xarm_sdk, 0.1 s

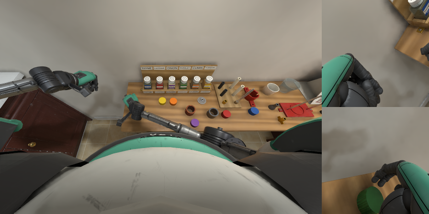R 384 184 823, 27 2 -96, 74 64 22, 61, tips 14 9 124, 24 85 125, 7 85 125, -10 40 66, -21 39 60. L 395 334 982, 7 18 -98, -94 34 -1, 0, tips 21 -44 80, 17 -47 124, 6 -43 74, -10 -40 66, -22 -39 60. Base. Head 0 63. Camera 67 0 1434, 44 0 -90, 0 -100 0
right.set_servo_cartesian([384.1, 184.2, 823.2, 167.2, 9.2, 128.7])
right.set_gripper_position(539)
right.move_thumb(14.3, 9.2, 124.2)
right.move_index(23.6, 84.9, 125.2)
right.move_middle(6.6, 85.5, 125.1)
right.move_ring(-10.0, 39.9, 65.9)
right.move_little(-20.8, 39.0, 59.6)
left.set_servo_cartesian([394.6, 334.3, 981.5, -179.6, 11.1, -109.7])
left.set_gripper_position(0)
left.move_thumb(20.9, -43.8, 80.3)
left.move_index(17.3, -46.9, 124.2)
left.move_middle(6.2, -43.3, 74.3)
left.move_ring(-10.3, -40.0, 66.3)
left.move_little(-22.1, -38.6, 59.9)
base.move(0.0, 0.0, 0.0)
head.move(-0.1, 63.0)

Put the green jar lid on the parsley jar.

right.set_servo_cartesian([384.7, 183.0, 819.4, 167.0, 9.3, 128.6])
right.set_gripper_position(432)
right.move_thumb(15.3, 17.2, 124.3)
right.move_index(23.6, 75.9, 125.2)
right.move_middle(6.6, 77.5, 125.1)
right.move_ring(-10.1, 39.9, 65.6)
right.move_little(-20.4, 39.0, 59.8)
left.set_servo_cartesian([395.1, 334.8, 981.4, -179.7, 11.1, -109.7])
left.move_thumb(21.2, -43.9, 80.0)
left.move_index(16.9, -48.3, 125.0)
left.move_ring(-9.8, -40.0, 66.4)
left.move_little(-21.7, -38.9, 60.1)
base.move(0.0, 0.1, 0.0)
